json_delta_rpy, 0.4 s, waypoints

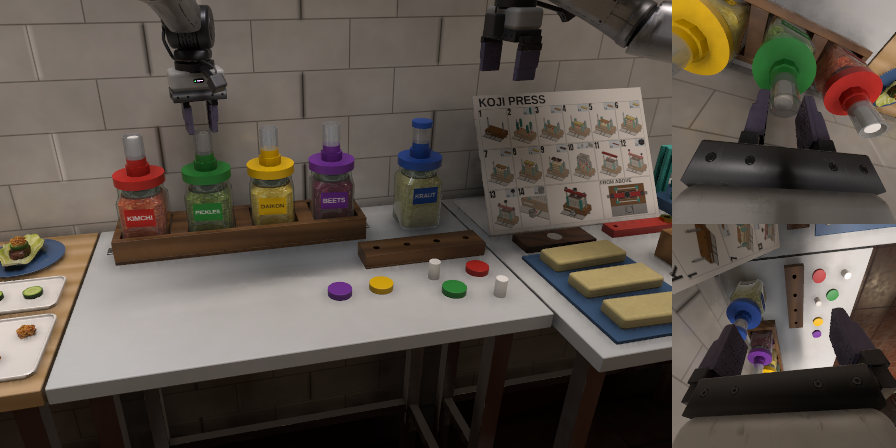R 160 -60 349, -1 1 -100, -98 17 1, 94. L 419 435 246, 0 0 -100, 9 100 0, 32. Base. Camera -560 677 515, 79 -43 -44, -47 -88 0

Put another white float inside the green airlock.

{"right": {"position": {"x": -0.1, "y": -0.1, "z": 0.1}}, "left": {"position": {"x": -1.8, "y": -1.3, "z": 8.0}, "rotation": {"roll": 0.1, "pitch": -0.1, "yaw": 0.0}, "grip": 0.35}, "base": {"forward": 0.0, "left": -0.1, "turn_left": 0.0}}
